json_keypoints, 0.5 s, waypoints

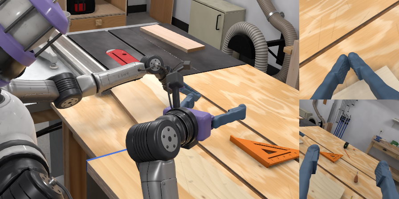R 420 -292 370, 92 40 -7, 40 -91 13, 100. L 822 288 58, 74 -33 -58, -40 -92 0, 0. Camera -127 -932 784, 47 76 -44, 86 -50 5
{"right": {"points": [310.3, -339.8, 378.6, 396.0, -237.9, 362.6, 444.3, -346.7, 377.8]}, "left": {"points": [733.2, 327.1, 128.5, 818.5, 278.7, 58.5, 826.4, 297.1, 58.4]}}

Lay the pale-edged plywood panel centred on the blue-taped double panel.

{"right": {"points": [310.0, -339.9, 378.7, 395.6, -237.8, 362.7, 444.0, -346.5, 378.0]}, "left": {"points": [742.8, 327.2, 124.5, 829.1, 280.8, 54.4, 836.7, 299.3, 54.4]}}
